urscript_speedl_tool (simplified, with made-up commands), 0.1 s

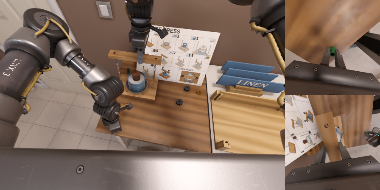R -5 385 432, 0 100 -1, -20 -1 -98, 39. L -128 614 193, 0 100 0, 32 0 -95, 16. Base. Camera 642, 0 85 52, 100 0 0

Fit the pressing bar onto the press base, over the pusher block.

right: speedl(in_tool([0.006, -0.004, 0.035, 0.00, 0.00, 0.00]), a=5)
right: rq_move(185)
left: speedl(in_tool([0.000, 0.000, 0.000, 0.00, 0.00, 0.00]), a=5)
left: rq_move(234)
set_base([0.000, 0.000, 0.00])
